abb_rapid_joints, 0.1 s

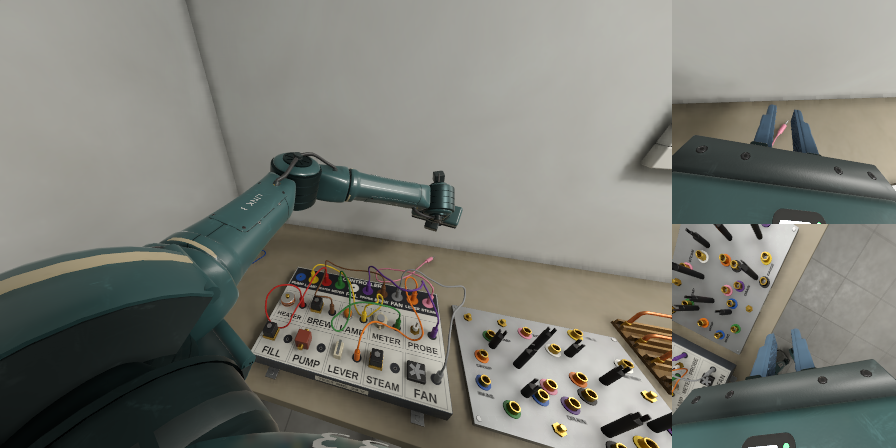R joints 115 61 -112 139 -97 83 -79, 350 -228 187, 24 -10 -97, -40 -92 0, 22. L joints 93 27 -105 73 -131 56 75, 710 192 174, 73 14 -67, 18 -98 -1, 22. Torso joints 443. Base. Head 40 34. Camera 97 57 540, 63 53 -56, 64 -76 0
T_ROB_R: MoveAbsJ [114.6,60.7,-112.0,139.0,-97.3,83.4,-79.0], vmax, fine, tool0;
T_ROB_R: g_MoveTo 21.7;
T_ROB_L: MoveAbsJ [92.7,27.2,-105.3,72.6,-130.9,56.0,74.7], vmax, fine, tool0;
T_ROB_L: g_MoveTo 22.0;
Set_torso [443.5];
Set_base [0.0,0.0,0.0];
Set_head [40.1,34.4];

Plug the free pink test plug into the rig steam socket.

T_ROB_R: MoveAbsJ [114.6,60.6,-111.9,139.0,-97.3,83.4,-78.9], vmax, fine, tool0;
T_ROB_L: MoveAbsJ [92.3,27.5,-105.4,72.8,-131.5,55.1,74.7], vmax, fine, tool0;
Set_base [0.0,0.1,0.0];
